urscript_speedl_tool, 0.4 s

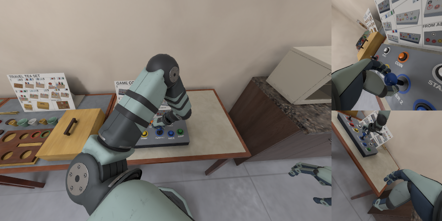R 406 387 44, 0 100 0, -24 0 97, 53, tips 13 6 105, 20 72 105, 5 72 105, -8 34 55. L -43 599 375, 0 100 1, 98 0 -18, 37, tips 13 -14 105, 20 -64 106, 5 -64 106, -8 -33 55. Base. Head 36 49. Camera 1519, 0 76 65, 100 0 0

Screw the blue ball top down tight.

speedl(in_tool([0.001, 0.001, 0.000, 0.00, 0.00, 0.00]), a=5) # right
rq_move(86) # right
set_thumb([0.000, 0.000, 0.000]) # right
set_index([0.000, 0.000, 0.000]) # right
set_middle([0.000, 0.000, 0.000]) # right
set_ring([0.000, 0.000, 0.000]) # right
speedl(in_tool([0.000, 0.001, -0.001, 0.01, -0.01, -1.28]), a=5) # left
rq_move(138) # left
set_thumb([0.000, 0.000, 0.000]) # left
set_index([0.000, 0.000, 0.000]) # left
set_middle([0.000, 0.000, 0.000]) # left
set_ring([0.000, 0.000, 0.000]) # left
set_base([0.000, 0.000, 0.000])
set_head([0.00, 0.00])
